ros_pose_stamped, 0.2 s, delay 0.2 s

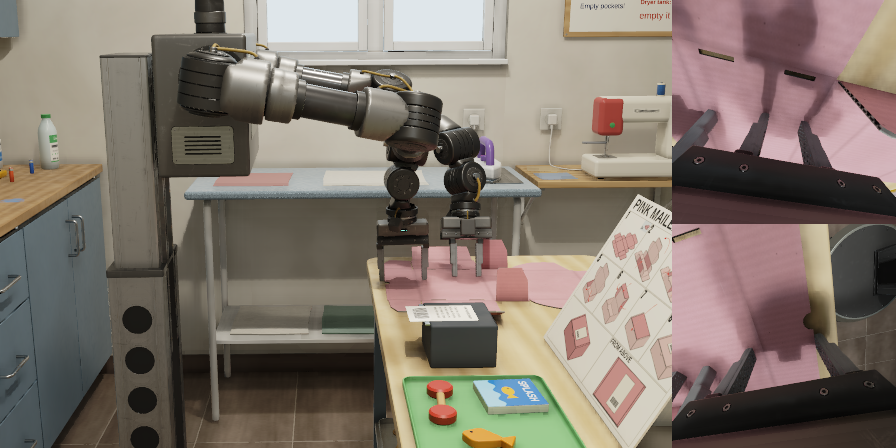R 449 -5 855, 3 -1 -100, -100 6 -3, 82. L 592 3 857, -2 -33 -94, 100 -6 1, 42. Base. Camera 229 -1747 1385, 4 97 -23, 100 -4 -1
right_pose: {position: {x: 0.4494, y: -0.0048, z: 0.8554}, orientation: {x: -0.687, y: 0.727, z: -0.013, w: 0.009}}
right_gripper: {position: 0.0821}
left_pose: {position: {x: 0.5923, y: 0.0025, z: 0.8573}, orientation: {x: 0.719, y: 0.674, z: -0.122, w: 0.118}}
left_gripper: {position: 0.0416}
base: {forward: 0.0000, left: 0.0000, turn_left: 0.000}

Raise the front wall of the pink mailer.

right_pose: {position: {x: 0.4600, y: -0.0059, z: 0.8789}, orientation: {x: -0.686, y: 0.727, z: -0.031, w: 0.023}}
right_gripper: {position: 0.0800}
left_pose: {position: {x: 0.5907, y: 0.0011, z: 0.8472}, orientation: {x: 0.718, y: 0.675, z: -0.124, w: 0.116}}
left_gripper: {position: 0.0419}
base: {forward: 0.0001, left: 0.0000, turn_left: 0.000}
